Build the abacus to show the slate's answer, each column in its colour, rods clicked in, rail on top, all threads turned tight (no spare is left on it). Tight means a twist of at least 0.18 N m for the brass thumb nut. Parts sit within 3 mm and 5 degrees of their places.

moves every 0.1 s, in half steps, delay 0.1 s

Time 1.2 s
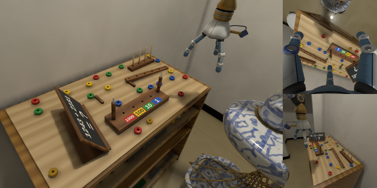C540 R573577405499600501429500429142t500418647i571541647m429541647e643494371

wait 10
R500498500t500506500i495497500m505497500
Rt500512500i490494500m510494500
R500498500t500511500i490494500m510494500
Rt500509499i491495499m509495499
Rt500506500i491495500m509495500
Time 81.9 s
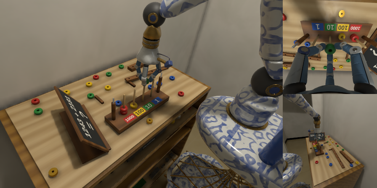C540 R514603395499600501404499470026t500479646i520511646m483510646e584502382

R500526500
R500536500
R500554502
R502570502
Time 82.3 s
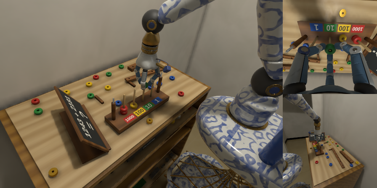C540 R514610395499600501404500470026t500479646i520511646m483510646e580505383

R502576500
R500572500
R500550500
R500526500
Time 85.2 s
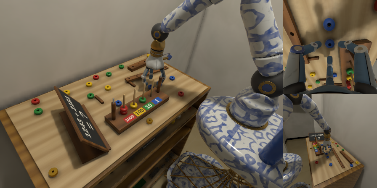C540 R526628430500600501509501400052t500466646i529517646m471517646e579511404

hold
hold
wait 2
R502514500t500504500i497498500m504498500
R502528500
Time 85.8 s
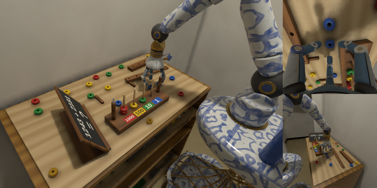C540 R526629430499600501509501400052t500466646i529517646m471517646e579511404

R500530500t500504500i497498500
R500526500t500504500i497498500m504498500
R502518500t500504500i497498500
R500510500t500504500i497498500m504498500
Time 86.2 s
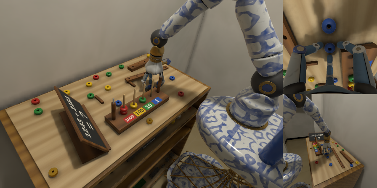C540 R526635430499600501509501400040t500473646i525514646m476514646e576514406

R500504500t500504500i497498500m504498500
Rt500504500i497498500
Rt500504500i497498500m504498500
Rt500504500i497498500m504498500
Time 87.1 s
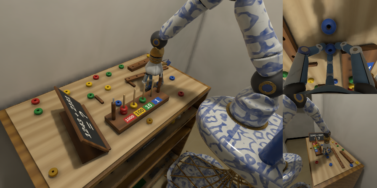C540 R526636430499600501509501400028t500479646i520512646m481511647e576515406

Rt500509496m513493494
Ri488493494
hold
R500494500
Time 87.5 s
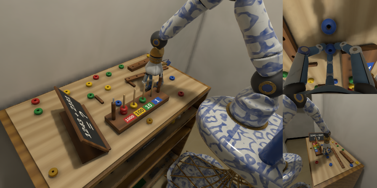C540 R526636430499600501509501400026t500480646i520510646m482510646e576515406

R500464500
R500432498500504500500
R499408494500512500500
R498394488500522500500
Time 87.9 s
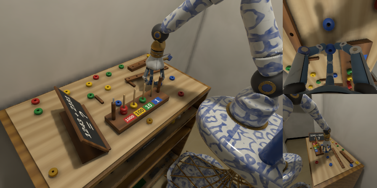C540 R526623429499600501505501400026t500480646i520510646m482510646e582509402

R497390478498536500500
R498400470498550498500
R498424460500566498500
R496446450500580498500
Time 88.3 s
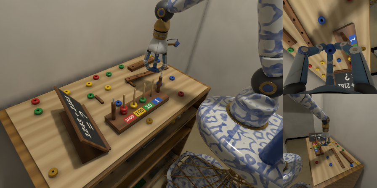C540 R525604424499600501475501403026t500480646i520510646m482510646e589503394

R496470444498590498500i487494494
R496492442498594498500
R497506446500590500500
R498512451500578500500
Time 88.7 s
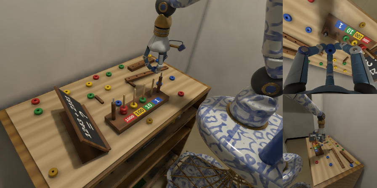C540 R525599411499600501416500446026t500480646i519511646m482510646e592500385

R499512467500556500500
R500510480498536500500
R500506490498518500500
hold
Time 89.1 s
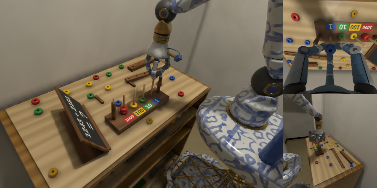C540 R524601405499600501404499473026t500480646i519511646m482510646e592500383

hold
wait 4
R500506502
R500512502
R500516500
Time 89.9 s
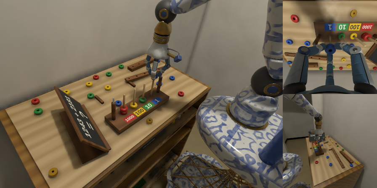C540 R525602405499600500403499474026t500480646i519511646m482510646e591500383

R500520500
R500528500
R500536500
R500554500
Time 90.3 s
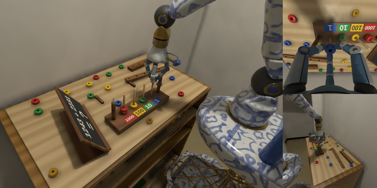C540 R524607405499600500403499474026t500480646i519511646m482510646e589501384

R500570500
R500576502
R502572500
R500550500
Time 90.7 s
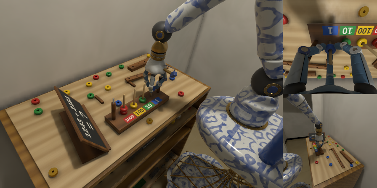C540 R524621406499600500403499474026t500480646i519511646m482510646e582505387

R500526500
R502510500
hold
hold
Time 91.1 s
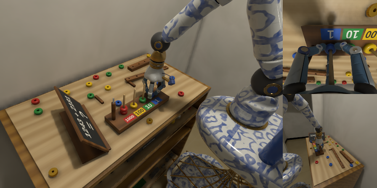C540 R524628405499600500403499474026t500480646i519511646m482510646e577507389

hold
R500498500t500504498i494497497m507497497
R500490500t500501500i499500500m501500500
R498460500t500499500i501500500m499500500
R498428500t500498500i501501500m499501500
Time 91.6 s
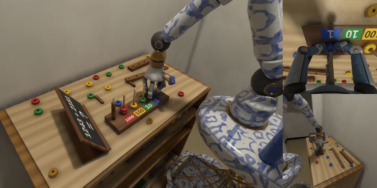C540 R524627405499600500403499474028t500479646i520511646m481511646e578507389

R500402502t500498500i501501500m498501500
R501390506t500497500i502501500m498501500
R506398519t500491500i507504500m492504500
R511414534t500490500i508505500m492505500
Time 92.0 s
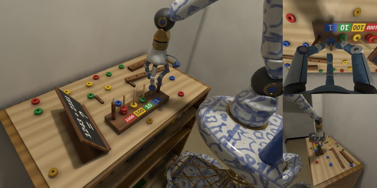C540 R525603407498600501403499474036t500474646i524513646m478513646e591500384

R520444555t500492500i506504500m493504500
R527476572
R531514581
R533544581
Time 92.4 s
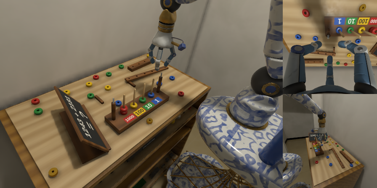C540 R530596419499600500403499474051t500467646i529517646m471517646e595499385

R532576573e468518533
R525596562
R521604549
R518602537
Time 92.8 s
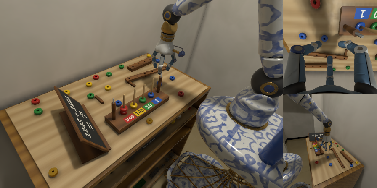C540 R536616435499600500403499474052t500466646i529517646m471517646e586505396

R511580522
R506550511
R503524504
hold
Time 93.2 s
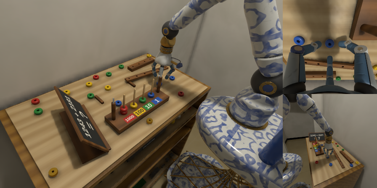C540 R538628439499600500403499474052t500466646i529517646m471517646e581509402

hold
hold
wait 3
R500514500t500504500i497498500m504498500
R502528500
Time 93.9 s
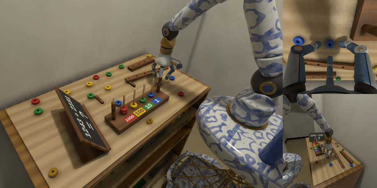C540 R538629439499600501403499474051t500467646i529517646m471517646e581510402

R502532500t500504500i497498500m504498500
R502526500t500504500i497498500m504498500
R500518500t500504500i497498500m504498500
R500510500t500504500i497498500m504498500
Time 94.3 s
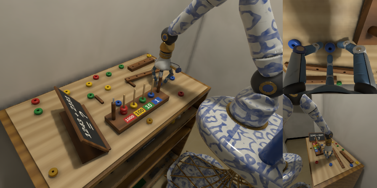C540 R538634439499600500403499474042t500471646i526515646m475514646e579512404

Rt500504500i497498500m504498500
Rt500504500i497498500m504497500
Rt500504500i497498500m504497500
Rt500504500i497498500m504497500
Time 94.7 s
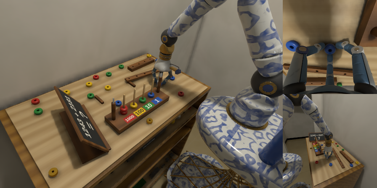C540 R538636439499600500403499474032t500477646i522513646m480512646e578512404

Rt500504500i496498500m504498500
Rt500501499i497499499m503498498
Rt500505497i492496496m508495495
Rt500509496i487493494m513492493
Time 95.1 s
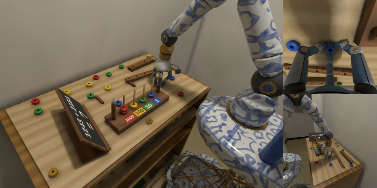C540 R538636439499600500403499474028t500479646i521512647m482510647e578512404

Rt500510496
hold
Ri488493494
hold
R500494500
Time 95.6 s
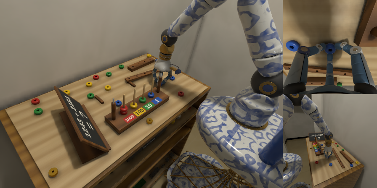C540 R538636439499600500403499474026t500479646i520511646m483509646e578512404

R498468498
R496438493
R492412481
R488396470
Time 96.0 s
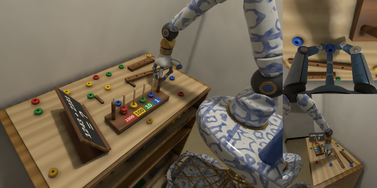C540 R537626438499600501403499474026t500479646i520511646m483509646e581509401

R480390455
R476396444
R471414432500498498500
R467436421i489492495
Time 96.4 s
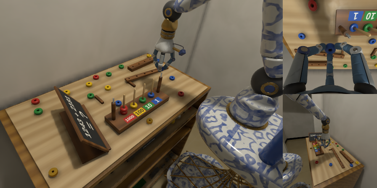C540 R532602425499600501404499474026t500479646i520511646m483509646e593500388

R463466414
R466496415
R472516434
R483524457
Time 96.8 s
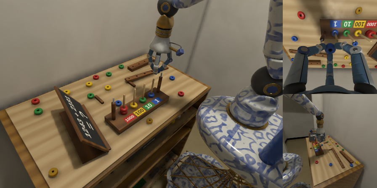C540 R526598409500600501404500473026t500479646i520511646m483510646e593499384

R493518479
hold
R500500500
hold
hold
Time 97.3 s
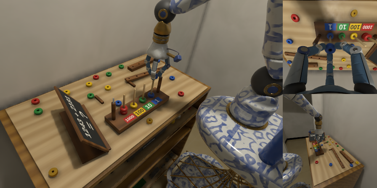C540 R524601405499600501404500473026t500479646i520511646m483510646e591500383

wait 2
R498504500
R498510500
R500514500
R500518500
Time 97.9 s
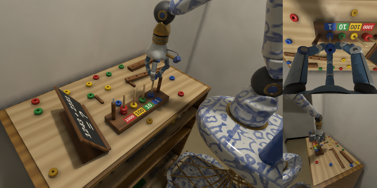C540 R524603405500600501404500473026t500479646i520511646m483510646e590500383

R500528500
R500536500
R500546500
R502556500t500510496m510493495
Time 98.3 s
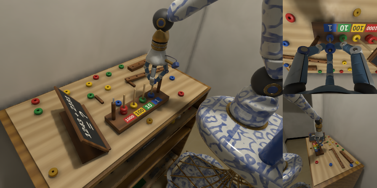C540 R524610405500600501404500473026t500479646i520511646m483510646e588501384

R502560500
R500556502
R500540502
R500524500
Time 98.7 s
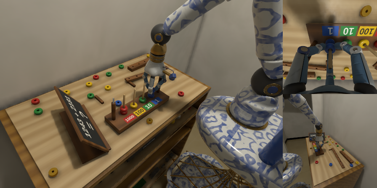C540 R524622406500600501404500473026t500479646i520511646m483509646e581505387

R500510500
hold
hold
hold
R500498500t500505498i494496497m505497498
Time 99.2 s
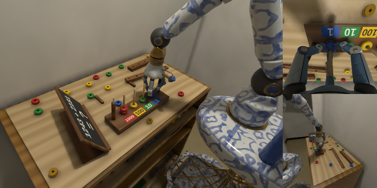C540 R524624406499600501404500473026t500479646i520511646m483509646e579506388

R500490500t500501500i499500500m501500500
R500460498t500499500i501500500m499500500
R496428499t500498500i501501500m499501500
R491408498t500498500i502501500m498501500
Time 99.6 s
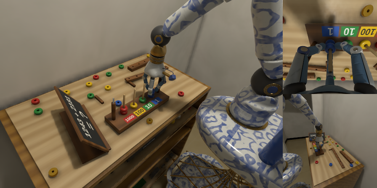C540 R524618405499600501404500473029t500478646i522512646m482510646e584503386

R481408496t500498500i502501500m498501500
R467428491500502500500t500492500i507504500m491505500
R452458486500504500500t500491500i507505500m490506500
R437500481500506498500t500493500i505504500
